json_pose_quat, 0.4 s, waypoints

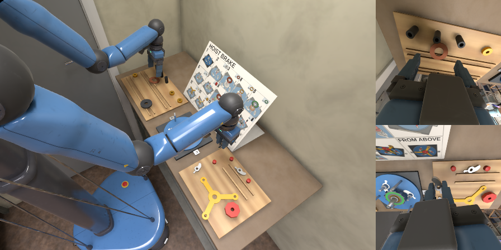R 537 -224 99, 1 0 -100, 16 -99 0, 20. L 508 344 85, -19 0 -98, 1 -100 0, 87. Base. Camera 210 -524 790, 30 52 -80, 86 -51 -1
{"right": {"position": [0.537, -0.224, 0.099], "rotation": [0.000, -0.997, -0.081, -0.005], "gripper": 0.020}, "left": {"position": [0.508, 0.344, 0.085], "rotation": [0.002, -0.995, -0.003, 0.096], "gripper": 0.087}, "base": [0.000, 0.000, 0.000]}

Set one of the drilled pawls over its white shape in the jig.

{"right": {"position": [0.465, -0.119, 0.108], "rotation": [0.001, -0.977, -0.214, 0.000], "gripper": 0.011}}
